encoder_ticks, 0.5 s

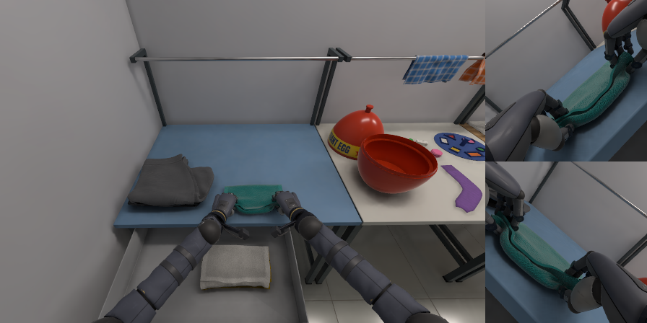R joints 21 25 -41 80 -5 -21 41, 628 -133 797, 45 14 -88, 84 26 47, 4, tips 16 42 121, 19 62 125, 4 61 125, -13 56 122, -28 57 110. L joints 18 10 -38 77 -21 -28 44, 621 38 797, 46 -12 -88, -85 23 -48, 2, tips 17 -43 122, 20 -60 126, 4 -59 125, -13 -55 122, -27 -56 109. Torso joints 761. Base. Head 0 42. Camera 133 0 1479, 74 0 -67, 0 -100 0
2281,2328,1583,2954,1992,1807,2516,4,16,42,121,19,62,125,4,61,125,-13,56,122,-28,57,110,2258,2158,1611,2926,1812,1732,2550,2,17,-43,122,20,-60,126,4,-59,125,-13,-55,122,-27,-56,109,761,0,0,2048,2048,2526

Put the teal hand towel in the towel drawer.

2298,2341,1571,2983,2002,1772,2528,0,19,67,108,20,42,117,5,51,121,-12,55,122,-28,57,110,2284,2183,1583,2951,1849,1703,2552,0,19,-69,108,20,-40,118,4,-50,121,-13,-53,121,-27,-55,109,760,0,0,2048,2048,2526
